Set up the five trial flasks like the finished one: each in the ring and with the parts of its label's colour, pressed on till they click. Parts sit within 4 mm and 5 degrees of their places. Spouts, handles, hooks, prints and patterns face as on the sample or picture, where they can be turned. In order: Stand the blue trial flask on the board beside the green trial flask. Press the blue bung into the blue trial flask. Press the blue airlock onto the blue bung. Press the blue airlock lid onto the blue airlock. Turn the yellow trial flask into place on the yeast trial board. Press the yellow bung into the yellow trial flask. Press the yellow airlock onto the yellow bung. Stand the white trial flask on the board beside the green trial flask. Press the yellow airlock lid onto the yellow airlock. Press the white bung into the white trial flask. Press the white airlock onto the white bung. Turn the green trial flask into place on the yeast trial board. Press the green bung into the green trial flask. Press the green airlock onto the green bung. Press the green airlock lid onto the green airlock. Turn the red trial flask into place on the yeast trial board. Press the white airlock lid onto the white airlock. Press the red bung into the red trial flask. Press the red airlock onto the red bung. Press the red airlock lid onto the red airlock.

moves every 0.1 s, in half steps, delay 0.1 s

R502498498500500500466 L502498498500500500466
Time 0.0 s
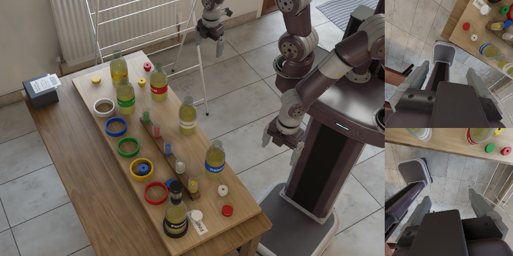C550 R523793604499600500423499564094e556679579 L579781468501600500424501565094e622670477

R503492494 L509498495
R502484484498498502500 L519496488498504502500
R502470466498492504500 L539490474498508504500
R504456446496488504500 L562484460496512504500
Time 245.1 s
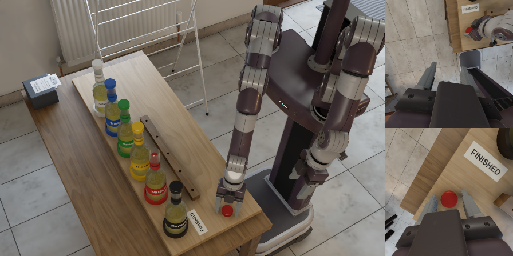C550 R545856456494596474403501523061e556744512 L589784440480598498482499598060e614672481

hold
hold
R501498503498500499460
R501498503498500499460
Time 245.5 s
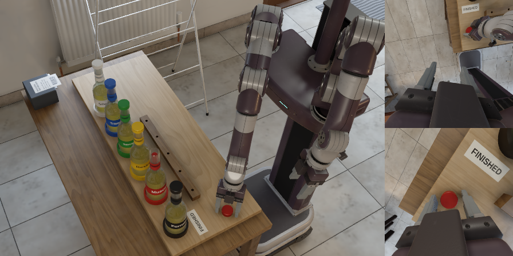C550 R545857456494596474403501523061e556745512 L589784440480598498482499598060e614672481

R501498503500500500460
R501498503500500500490
R501498503500500500490
R501498503500500500490
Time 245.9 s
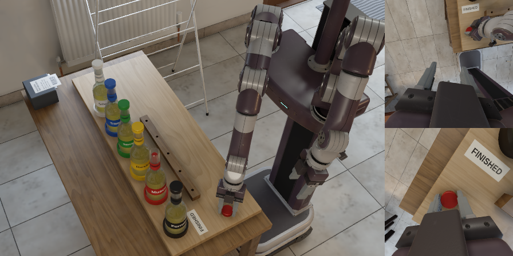C550 R545857456495596474403501524040e556745512 L589784440480598498482499598060e614672481

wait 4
R501484503
R499466502
R496440502
R492418505
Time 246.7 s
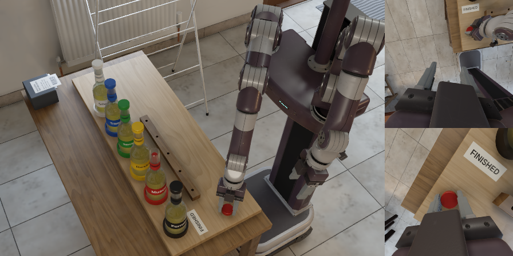C550 R545854456495596473403501523040e556742512 L589784440480598498482499598060e614672481

R486402508
R479394508500502500500
R469396512502506501500
R459398513502508501500
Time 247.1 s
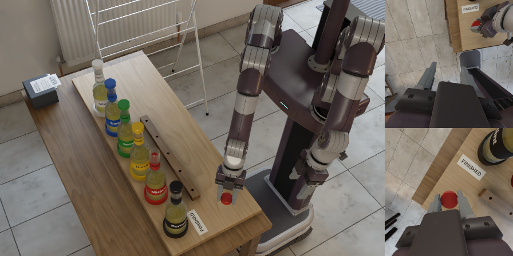C550 R542834457494596473403501524040e554724515 L589784440480598498482499598060e614672481

R448404516501510498500
R440410518501510498500
R430418519502512501500 L501498503
R424424522502516501500
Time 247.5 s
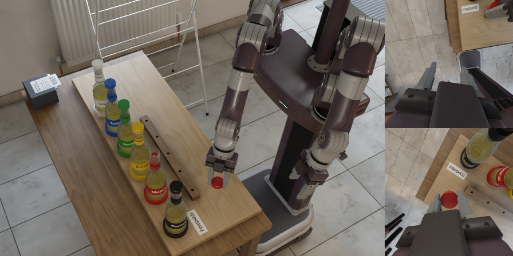C550 R531813460493596473405502530040e550708522 L589784440480598498482499598060e614672481

R416432524500518500500
R409438527500518500500
R405442526502518501500
R405448526502518501500
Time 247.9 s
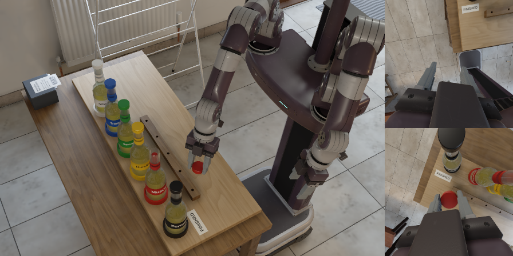C550 R513799464490596474409502541040e543701528 L589784440480598498482499598060e614672481

R405452526500516500500
R405454526499516502500
R407462526501516503500
R418474523502514501500
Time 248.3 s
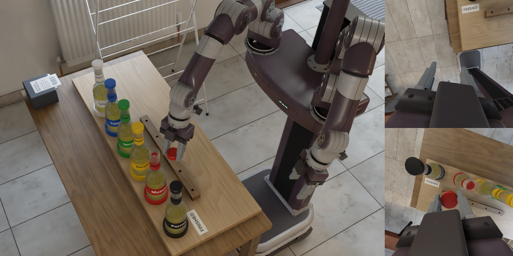C550 R492788469487596476415502552040e534699533 L589784440480598498482499598060e614672481

R446492516500510500500
R473506509
R490508505499502502500
hold
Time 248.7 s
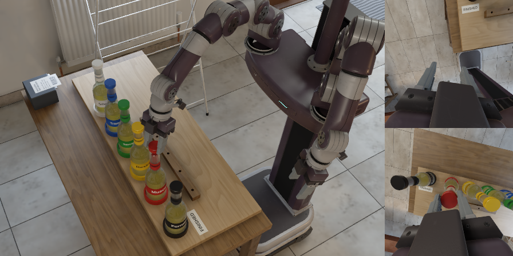C550 R479786472486596478419501558040e528702534 L589784440480598498482499598060e614672481

R501500503
hold
hold
hold
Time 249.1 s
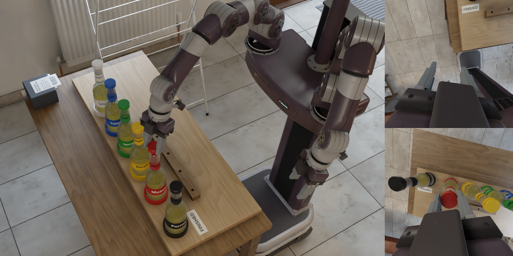C550 R479787472485596478419501559040e528703534 L589784440480598498482499598060e614672481

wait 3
R503506502
R505514503
R504518505499502502500
R502518504
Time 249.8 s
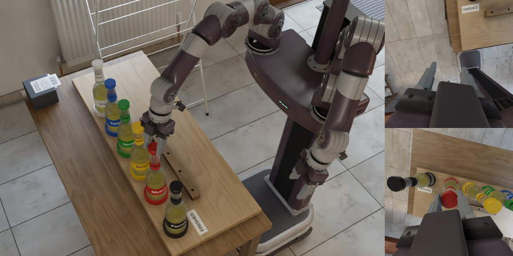C550 R479789472485596478419501559040e528703534 L589784440480598498482499598060e614672481

R501516503500500500500
R501512503
hold
hold
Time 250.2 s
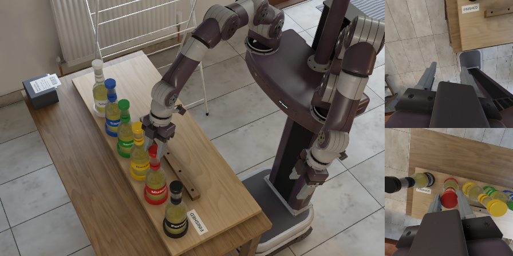C550 R479792472484596478419501559040e528705533 L589784440480598498482499598060e614672481

hold
R501504503
R501512503
R501520503
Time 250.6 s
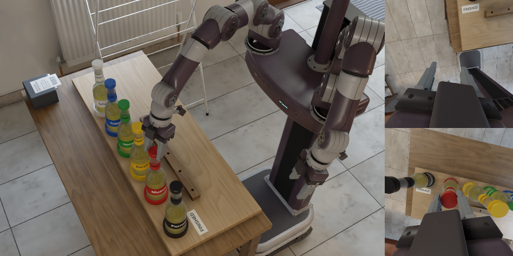C550 R479794472484596478419501559040e528706533 L589784440480598498482499598060e614672481

R501526503
R501532503
R501538503
R501538503
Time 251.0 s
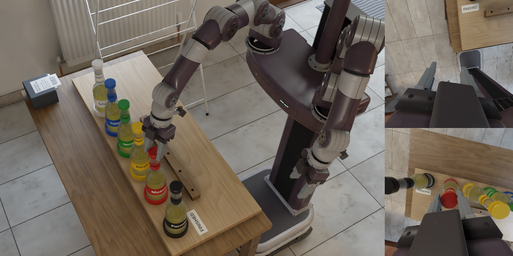C550 R479794472483596476419500559041e527707532 L590784440480598497482499598060e614672481

hold
hold
hold
R502520504
R504508505
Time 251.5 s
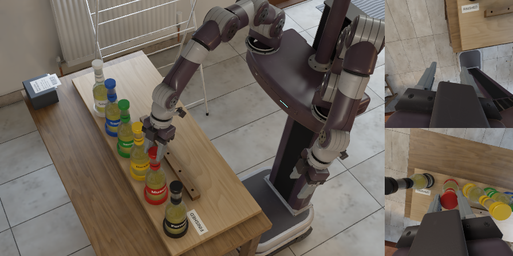C550 R479795472483596476419500559040e527707532 L590784440480598497482499598060e614672481

R504500505
R504492505
R504488505
R502482504
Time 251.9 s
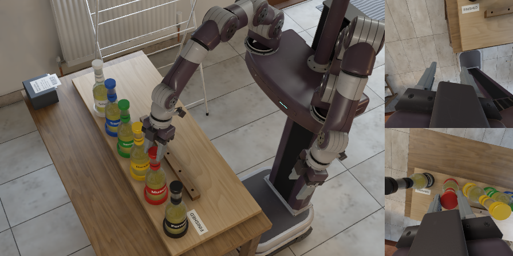C550 R479795472484596477419501559040e527706533 L589784440480598498482499598060e614672481

hold
hold
hold
R502492504
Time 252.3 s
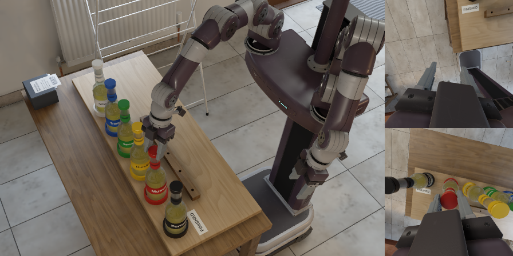C550 R479794472484596477419501559040e528706533 L589784440480598498482499598060e614672481

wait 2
R502498504
R502502504
R502502504
R502500504500500500520
